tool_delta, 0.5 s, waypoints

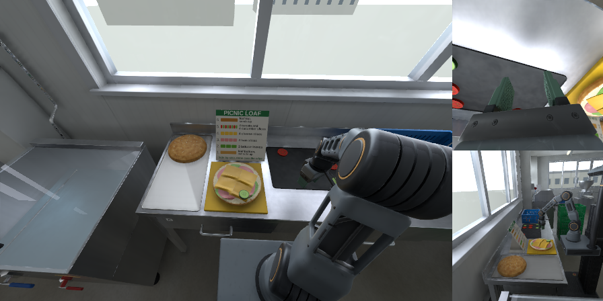R 351 559 362, -1 100 0, -90 -1 -43, 55. Base. Camera 648, 0 72 70, 100 0 0

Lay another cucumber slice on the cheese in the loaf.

R556309498502501520500 B500500500
